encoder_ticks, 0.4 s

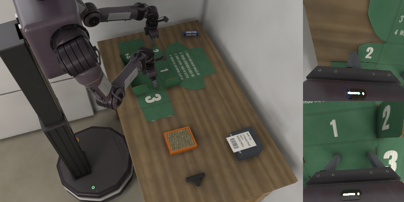R joints 12 -3 -43 68 5 -72 46, 449 22 16, 17 -2 -99, -14 -99 0, 89. L joints 29 8 0 46 -25 -74 12, 569 271 28, 0 0 -100, -14 -99 0, 0. Torso joints 940. Base. Camera 8 -861 1235, 25 51 -82, 90 -44 0
2183,2018,1559,2824,2104,1225,2575,89,2378,2138,2050,2569,1767,1211,2182,0,940,0,0,2048

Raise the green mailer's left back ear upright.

2185,2014,1559,2797,2103,1246,2576,90,2381,2138,2049,2564,1768,1212,2181,0,939,0,0,2048
